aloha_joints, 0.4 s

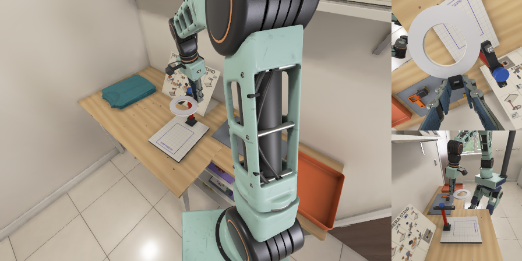R joints -18 25 -3 91 -11 62 78, 552 87 316, 10 -17 -98, 84 54 -1, 27. Torso joints 382. Base. Camera -4 130 753, 63 -4 -78, -6 -100 0
[-0.306, 0.432, -0.050, 1.581, -0.198, 1.083, 1.354, 0.19, 0.382, 0.000, 0.000, 0.000]

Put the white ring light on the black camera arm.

[-0.306, 0.611, 0.006, 1.268, -0.200, 1.178, 1.170, 0.00, 0.382, 0.000, 0.000, 0.000]
